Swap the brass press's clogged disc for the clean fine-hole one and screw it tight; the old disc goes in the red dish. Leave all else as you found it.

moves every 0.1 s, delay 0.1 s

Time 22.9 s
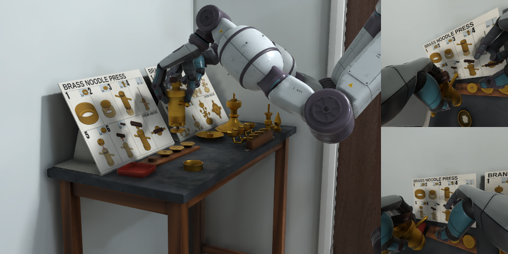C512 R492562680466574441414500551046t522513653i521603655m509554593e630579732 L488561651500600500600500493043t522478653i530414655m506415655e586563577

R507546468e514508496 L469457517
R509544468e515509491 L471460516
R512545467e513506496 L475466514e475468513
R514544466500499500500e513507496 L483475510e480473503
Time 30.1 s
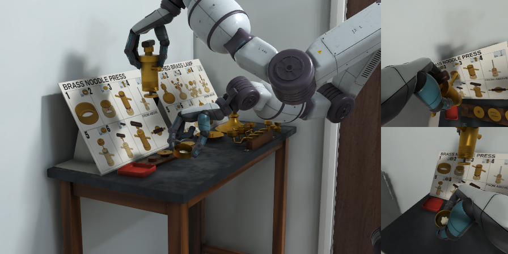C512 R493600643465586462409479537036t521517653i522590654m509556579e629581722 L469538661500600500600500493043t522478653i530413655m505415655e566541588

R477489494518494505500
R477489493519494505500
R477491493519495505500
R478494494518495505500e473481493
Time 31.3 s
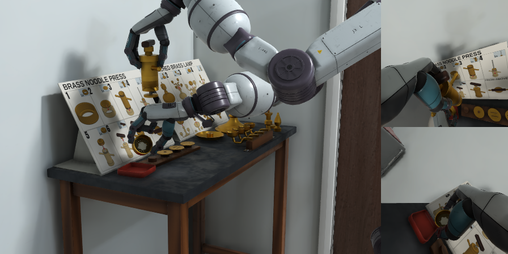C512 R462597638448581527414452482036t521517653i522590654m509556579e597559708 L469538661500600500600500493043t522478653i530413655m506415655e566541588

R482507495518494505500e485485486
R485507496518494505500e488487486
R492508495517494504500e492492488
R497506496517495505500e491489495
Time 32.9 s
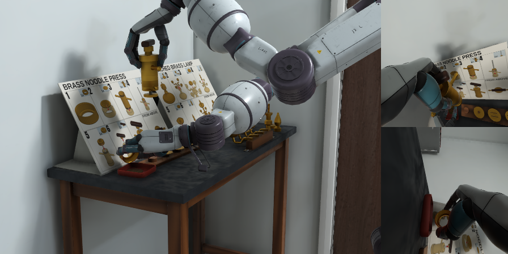C512 R455604636429542557430467437036t522517653i522590654m509556579e586547701 L469538661500600500600500493043t522478653i530413655m506415655e566541588

hold
R500497500498501499500
R500496500494502498500
R500494501489503497500
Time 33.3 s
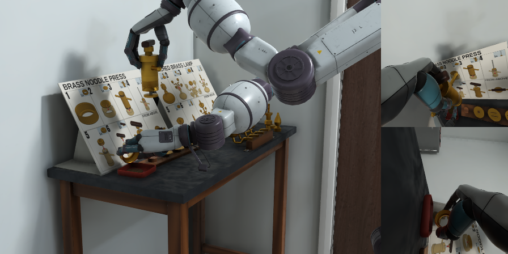C512 R455603636430545556429465439036t522517653i522590654m509556579e586547701 L469538661500600500600500493043t522478653i530413655m506415655e566541588

R500492502485504496500
R499491501482505496500
R499491501482506496500
R501492502482506496500
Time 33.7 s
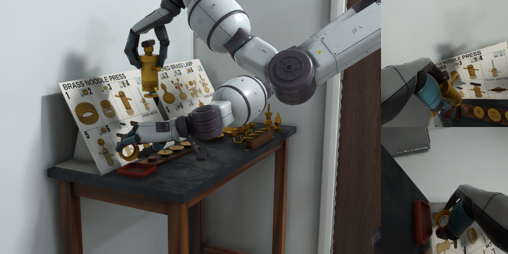C512 R455601637437561548423456454036t522517653i522590654m509556579e587548703 L469538661500600500600500493043t522478653i530413655m506415655e566541588

R502491503482506496500e502501510
R508490504482505496500
R514489504482505496500
R519491505482506495500
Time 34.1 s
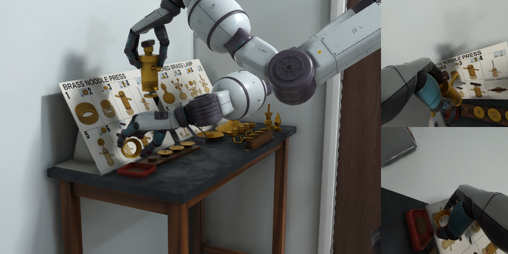C512 R458598637444576534417452473036t522517653i522590654m509556579e589550709 L469538661500600500600500493043t522478653i530413655m506415655e566541588

R521490505482506495500
R521490505482506496500
R522493506482506496500e515512519
R522496506482506495500
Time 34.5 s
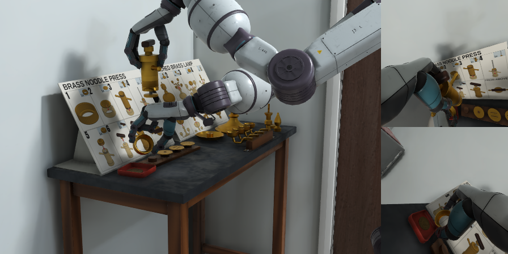C512 R468595639452586516412453493036t522517653i522590654m509556579e595556717 L469538661500600500600500493043t522478653i530413655m506415655e566541588

R522496506482505495500
R523500506482505495500
R523500506482506496500
R523500506482506496500
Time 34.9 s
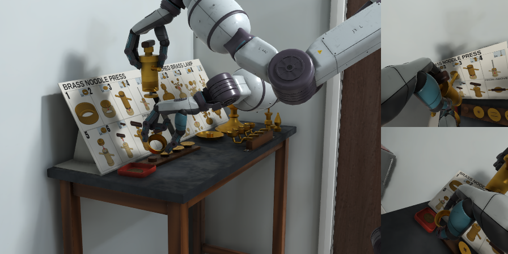C512 R477595640458591495409459512036t522517653i522590654m509556579e604563724 L469538661500600500600500493043t522478653i530413655m506415655e566541588

R523502506482506496500e522515513
R524505507482506495500
R524508506482505495500
R525510506482505495500
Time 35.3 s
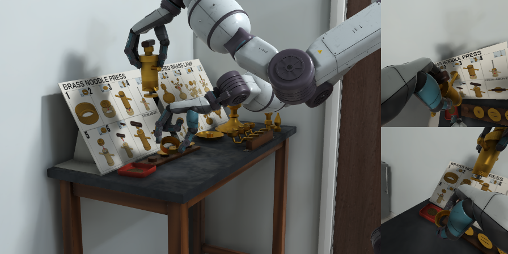C512 R487597642463589474409471529036t522517653i522590654m509556579e614570729 L469538661500600500600500493043t522478653i530413655m506415655e566541588

R525511506482506495500
R523514506482506496500
R521518506482505496500e530516507
R519521506483505496500e528514506
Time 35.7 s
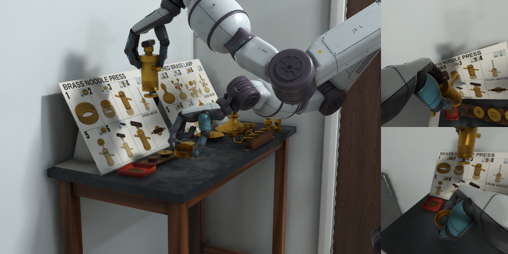C512 R497603643466582454410486542036t521517653i522590654m509556579e627578731 L469538661500600500600500493043t522478653i530413655m506415655e566541588

R516520504485505496500e526513503
R511519503489503497500
R506516502493502498500
R502510501496501499500
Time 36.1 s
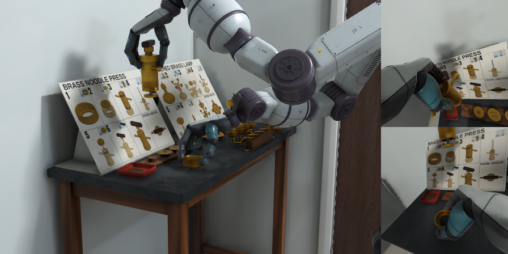C512 R502611644467574442412498548036t521517653i522590654m509556579e636582732 L469538661500600500600500493043t522478653i530413655m506415655e566541588

R501506500498501500500t502518498i502484497 Lt501472494m501513495
Rt501506500i501495500
Rt500499500i500501500
hold
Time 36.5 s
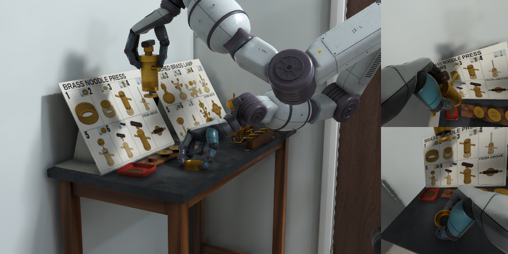C512 R502613644466573441413499549038t521516653i522592655m509556579e637582731 L469538661500600500600500493043t521478653i530413655m506415655e566541588

Rt500499500
Ri500500499
Rt500497500i500502500
Rt500496500i499504500
Ri500503500
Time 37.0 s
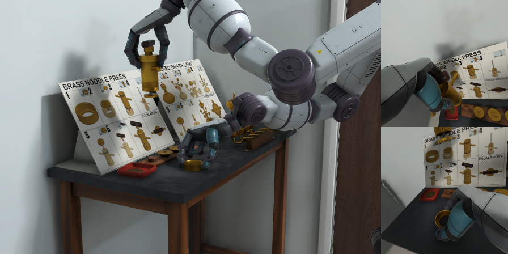C512 R502613644466573441413499549042t521512653i522594654m509556579e637582731 L469538661500600500600500493043t521478653i530413655m506415655e566541588

Rt500501500i500505500m500499506
Rt500503500m500500507
Rt500504500m500500507
Rt500503500m500500507
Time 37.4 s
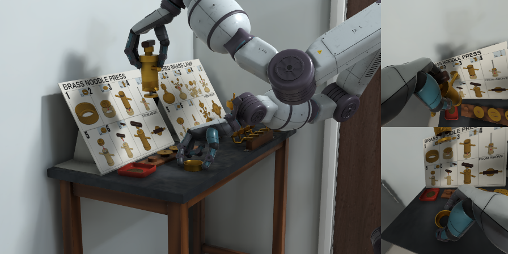C512 R502613644466573441413499549043t521514653i522599654m509555586e637582731 L469538661500600500600500493043t521478653i530413655m506415655e566541588

Rm500499506
Rt500502500
Rt500500499i499502501m500500502
R501494501i499502500
R501487503499501500500i500501500
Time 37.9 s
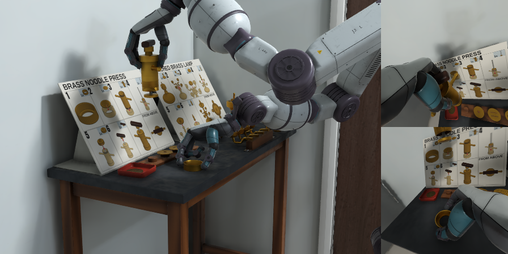C512 R502612644466573441413499549042t521515653i521601655m509554592e637582731 L469538661500600500600500493043t521478653i530413655m506415655e566541588

R501476508499504500500t500500501e499498504
R502469515500507500500t500500501e501499504
R502466523501511500500e504501500
R503470528500515500500e507504496
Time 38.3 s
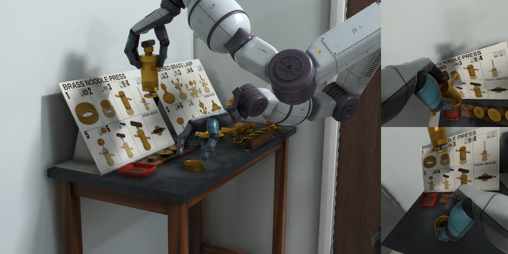C512 R502602649462573443416499555043t521514653i521601655m509554592e638582733 L469538661500600500600500493043t521478653i530413655m506415655e566541588

R502477531500518500500t500504500i500496500e509506492
R502486533500519500500t500501500i500499500e509507490
R502494533501519499500t500504500i500495500
R501497533501519499500t500499500i500501500
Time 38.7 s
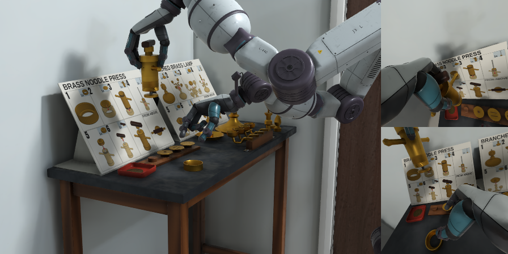C512 R503594663449573454433500574040t521516654i521599655m509554592e642585729 L469538661500600500600500493043t521478653i530413655m506415655e566541588

R501499533501519500500
R502500532501519500500e501500498
R502500532501519500500e493496507
R500500533501519500500e494497502
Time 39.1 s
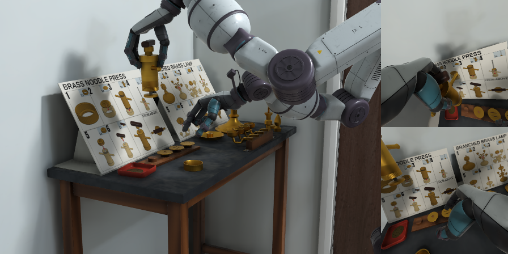C512 R503593675440573467452500588041t521516654i521600655m509554592e644586727 L469538661500600500600500493043t521478653i530414655m506415655e566541588

R500508533501519500500e499502493
R501513532501519500500e496499498
R501520529500517499500e493496505
R500521527500515500500e494497501
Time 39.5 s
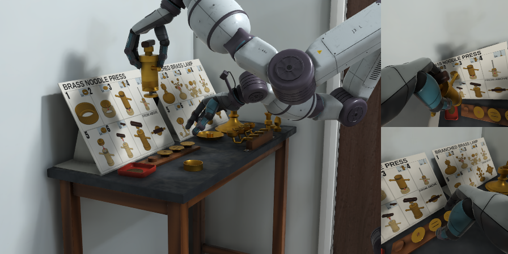C512 R503596690433573484477500597041t521516654i521600655m509554592e642586727 L469538661500600500600500493043t521478653i530414655m506415655e566541588

R500519520501511499500e498500496
R501513511501507499500e499501495 Lt503472494m501513494
R501505504
R501501501500502500500
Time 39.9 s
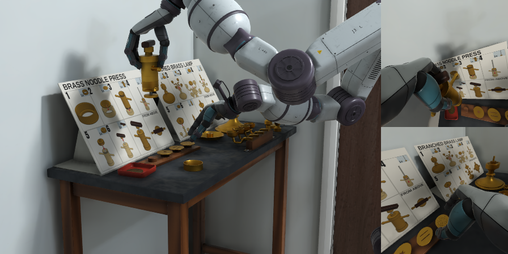C512 R503604699432573496494500600041t521516654i521600655m509554592e641585727 L469538661500600500600500493043t522478653i530414655m506415654e566541588

hold
hold
hold
R499501500
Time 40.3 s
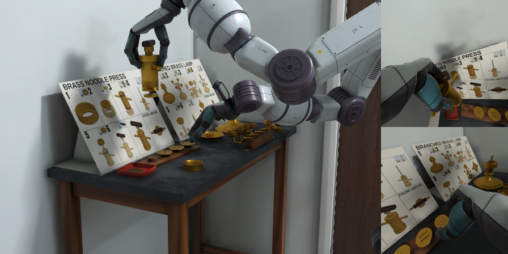C512 R503604699432573496495500600041t521516654i521600655m509554592e641585727 L469538661500600500600500493043t522478653i530414655m506415654e566541588

R498503500
R497504500
R497504500
R497504500
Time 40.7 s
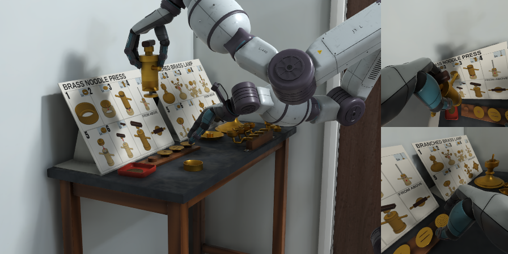C512 R502606699432573496495500600041t521516654i521600655m509554592e640585726 L469538661500600500600500493043t522478653i530414655m506415654e566541588

R497504500
R497504501
R497504501
R497504500
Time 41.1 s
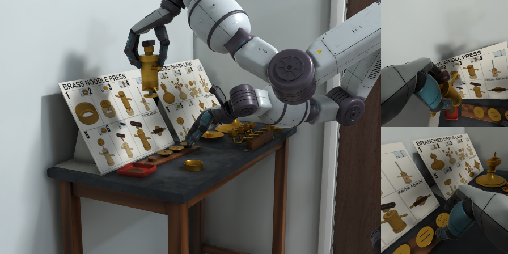C512 R500608700432573496495500600041t521516654i521600655m509554592e639585725 L469538661500600500600500493043t522478653i530414655m506415654e566541588

R498504500
R499504500
R500504500
R501504499
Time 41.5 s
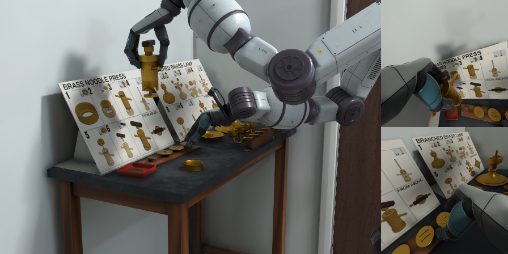C512 R499610700432573497495500600041t521516654i521600655m509554592e639585725 L469538661500600500600500493043t522478653i530414655m506415654e566541588

R501504499
R501504500
R500506500
R500499500
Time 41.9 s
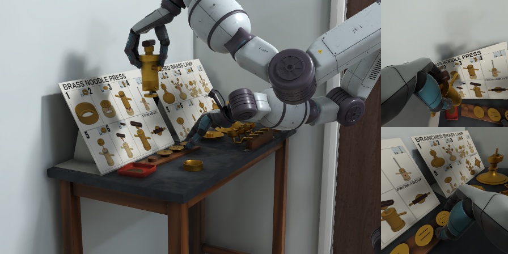C512 R500611700432573496495500600041t523516654i521600655m509554592e640585725 L469538661500600500600500493043t522478653i530414655m506415654e566541588

Rt497500499
hold
hold
Rt499500500
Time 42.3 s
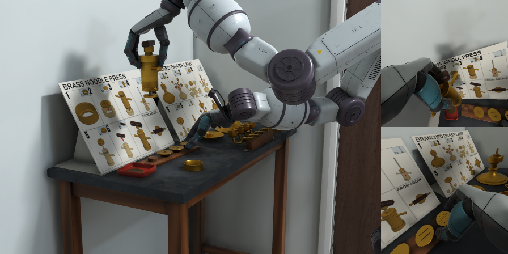C512 R499610699432573496495500600041t521516653i521600655m509554592e640585724 L469538661500600500600500493043t522478653i530414655m506415654e566541588

hold
Lt501472494i499520494m500512495
hold
Rt500503500i500497500
Rt500505500i500495500
Ri500495500
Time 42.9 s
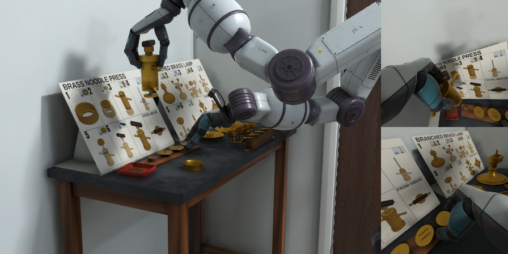C512 R499610700432573496495500600038t522518653i521598655m509554592e640585724 L469538661500600500600500493043t522478653i530414655m506415654e566541588

Rt500504500i500501500
Rt500504500i500502500
hold
Rt500504500
hold
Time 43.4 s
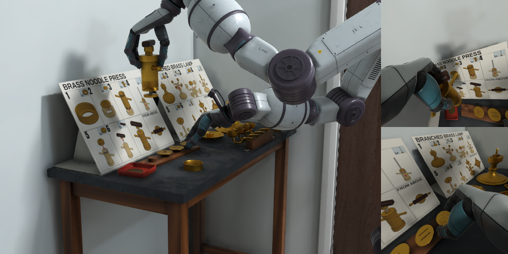C512 R499610699432573496495500600033t522523653i522597655m509554592e640585724 L469538661500600500600500493043t522478653i530414655m506415654e566541588

Rt500503500
Rt499503500
Rt499503500
Rt499503500
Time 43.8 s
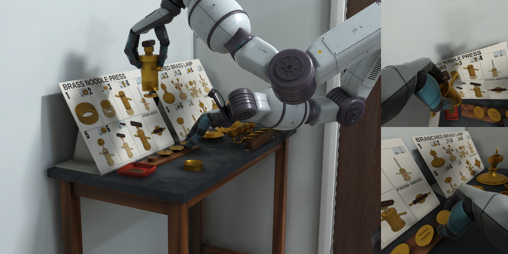C512 R499610699432573496495500600030t522526653i522598655m509554592e640585724 L469538661500600500600500493043t522478653i530414655m506415654e566541588

Rt499503500
hold
Rt499503500
Rt499503500
Rt499499500
Rt499502499i500496499
Rt500506499i501492500m500500497
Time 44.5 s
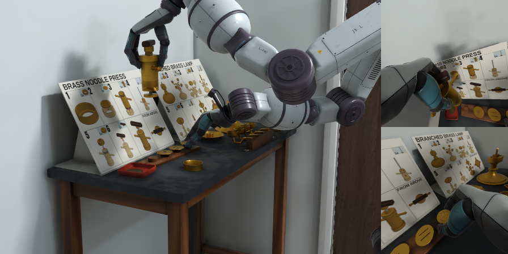C512 R499610699432573496495500600028t522528653i522597654m509554592e640585724 L469538661500600500600500493043t522478653i530414655m506415654e566541588

Rt500509498i501491499m500499496 Lt500472494
Rm500500496
Rt500509498i501492499m500500496
Rm500500496
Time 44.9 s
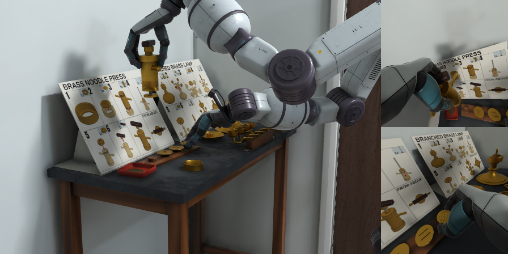C512 R499610699432573496495500600026t522529653i522596654m509554587e640585724 L469538661500600500600500493043t521478653i530414655m506415654e566541588

Rm500500496
Rm500500496
hold
Rm500500496
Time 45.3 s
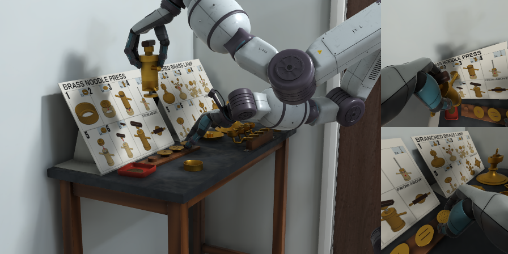C512 R499610699432573496495500600026t522529653i522596654m509554582e640585724 L469538661500600500600500493043t521478653i530414655m506415654e566541588

R500497500
R501492499500499500500
R502483494500498500500m500502499
R503473488500496500500e496497505
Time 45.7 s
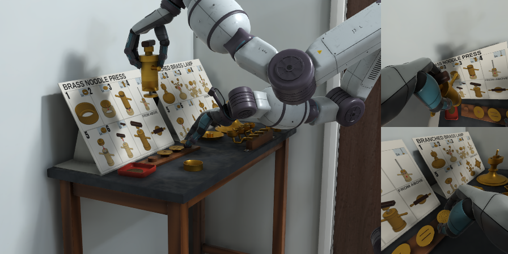C512 R500607699432574495493500600026t522529653i522596654m509555579e639585724 L469538661500600500600500493043t521478653i530414655m506415654e566541588

R505468479500494501500e489491516
R507470470500491500500e488491517
R510478463500489500500e494495507
R511486457500487500500e499500499
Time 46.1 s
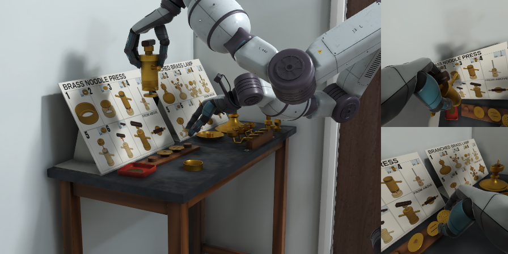C512 R502596688433573489484500599027t522529653i522596654m509556579e636583729 L469538661500600500600500493043t521478653i530414655m506415654e566541588

R511492453500485500500e501501496
R512497451500485500500e501502495
R512501453500485500500e501502494
R511507454500486500500e502502494 Lt503472494
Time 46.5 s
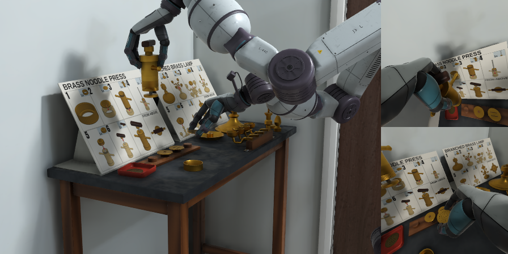C512 R507594666437573475462499592027t522529653i522596654m509556579e636583727 L469538661500600500600500493043t521478653i530414655m506415654e566541588

R510514459499487500500e503502495
R508521465499489500500e505503496
R507523473499491500500e505503497
R505517483500494500500
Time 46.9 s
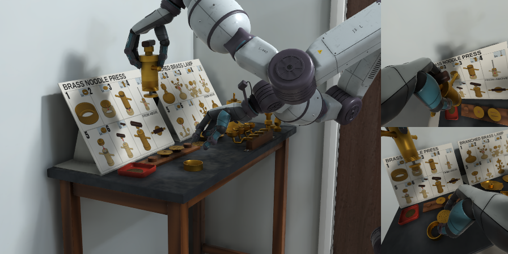C512 R510601651442574466449499586027t522529653i522596654m509556579e637584725 L469538661500600500600500493043t521478653i530414655m506415654e566541588

R503509492
R501504497
R501502499499499500500
hold
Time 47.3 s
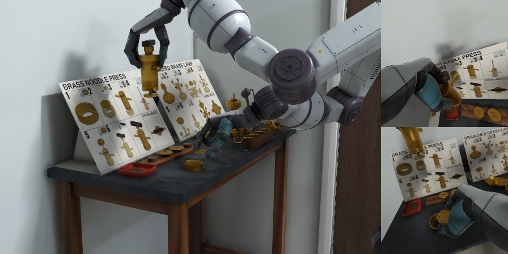C512 R511604648443574463446499584027t522529653i522596654m509556579e638585724 L469538661500600500600500493043t521478653i530414655m506415654e566541588

hold
R498500499
R495500497
R492501493
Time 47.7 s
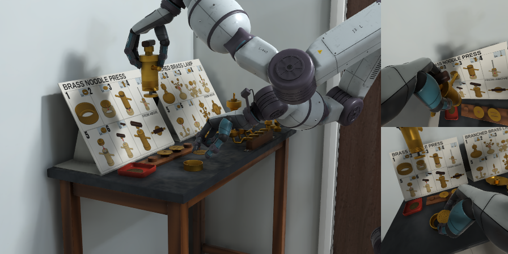C512 R510605647443573463445500583027t522529653i522596654m509556579e637584723 L469538661500600500600500493043t521478653i530414655m506415654e566541588

R490502491
R489502490
R490502492
R494504495e493498495
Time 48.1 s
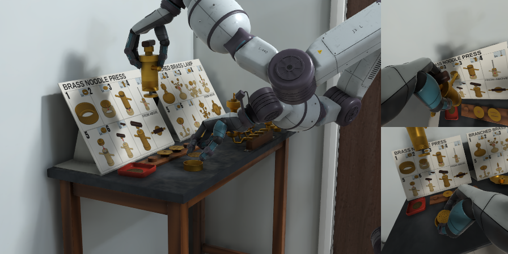C512 R505606643443573463445500583027t522529653i522596654m509556579e634584719 L469538661500600500600500493043t521478653i530414655m506415654e566541588

R497506497t501508499e496499498
R499505499
R500503499t501506499i500494499
R501501500t500502500i500498500
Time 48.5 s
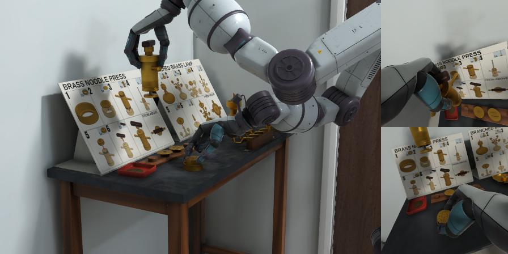C512 R504608643443573463445500584027t522529653i522596654m509556579e633584718 L469538661500600500600500493043t521478653i530414655m506415654e566541588

Rt499500500i500501500
Rt500499500
Ri500501500
Rt500499500
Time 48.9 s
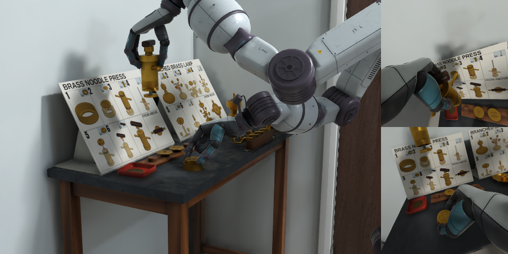C512 R504608643443573463445500584029t522527653i521597654m509556579e633584718 L469538661500600500600500493043t521478653i530414655m506415654e566541588

Rt500498500i500502500
Rt500494500m500499505
Rt500493500i500501500m500498509
Ri500499500m500498509
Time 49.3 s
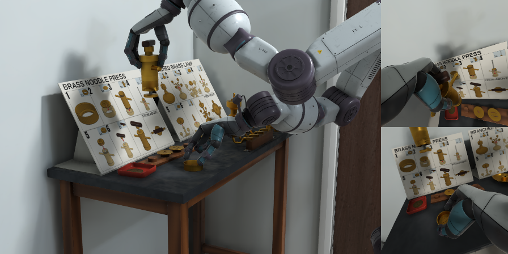C512 R504608643443573463445500584033t522524653i521599654m509555582e633584718 L469538661500600500600500493043t521478653i530414655m506415654e566541588

R501499500t500496500i500499500m500500507
R501494502500501500500t500494500i500503500m500500505
R501488506t500493500i500505500
R500480515500503500500m500500502
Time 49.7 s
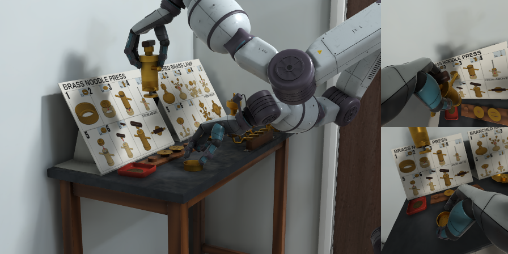C512 R504606644443573463446500584042t521516653i521601654m509554592e633584719 L469538661500600500600500493043t521478653i530414655m506415654e566541588

R499473526500505500500e497496512 L501497499
R497468535500507500500e496495515 L500498495
R495466541501509500500e495494515 L500500489
R495467543500510500500e495495514 L499504477
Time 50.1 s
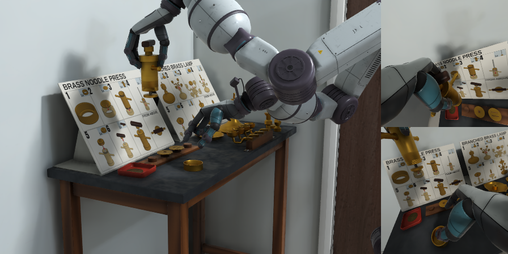C512 R503594658440573469454500589045t522513653i521603654m509554593e632582724 L469539659500600500600500493043t521478653i530414655m506415654e567542587

R494466543500510500500e494494514 L498508466
R494467544501510500500e493493513 L500515460
R493466544501510500500e492492512 L505521463
R494467544500510500500e491492512 L512529472
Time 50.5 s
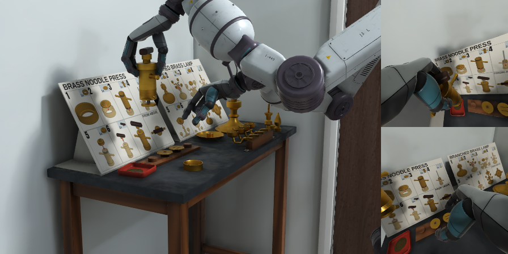C512 R501580676436573477467500594045t522513653i521603654m509554593e630579730 L469545644499600500600501493043t522478653i530414655m506415654e572546576

R494467544500510500500e490491512 L518535483
R494467544501510500500e489490512 L523539494
R494465544501510500500e487489511 L525537503
R495469541500509500500e488490510 L527538511
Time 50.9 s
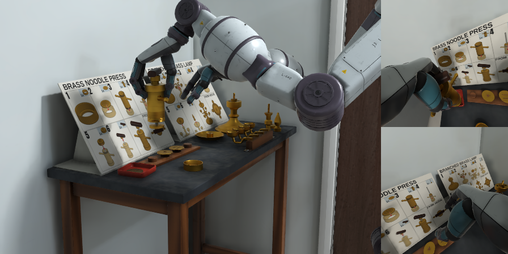C512 R498566695433573487480500598045t522513653i521603654m509554593e625575735 L477562640499600501600501493043t522478653i530414655m506415654e582557569

R495474535500508500500e489491509 L527537517
R496480525501506500500 L525532520
R498487515 L522526518
R500495506 L516519513
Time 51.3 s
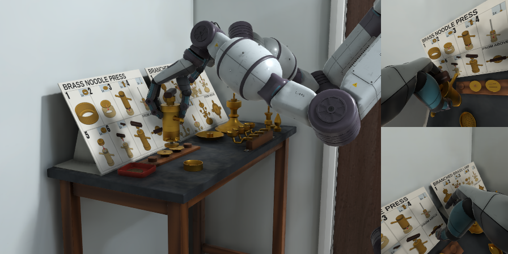C512 R497557707432573492488500599045t522513653i521603654m509554593e622572738 L488577648499600500600501493043t522478653i530414655m506415654e591565570

R500497502500501500500 L510510507
L504502504
L502500501
hold
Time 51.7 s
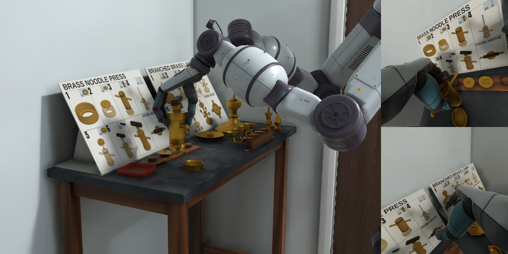C512 R496557707432573493489500599045t522513653i521603654m509554593e622572738 L490581650500600500600500493043t522478653i530414655m506415654e593567570

R501500500
hold
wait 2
L501496500
hold
